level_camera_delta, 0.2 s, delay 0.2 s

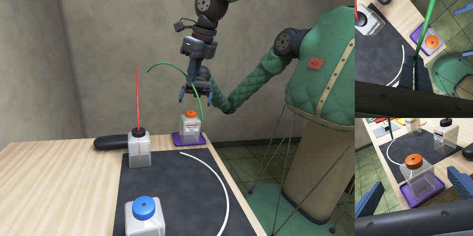R 87 279 753, -21 34 -92, -98 0 22, 110. L 52 146 606, -17 98 13, 70 3 71, 5. Camera 420, 2 43 90, 100 -5 0

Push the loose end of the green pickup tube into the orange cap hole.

R499500500500500500500 L492486565514495512495
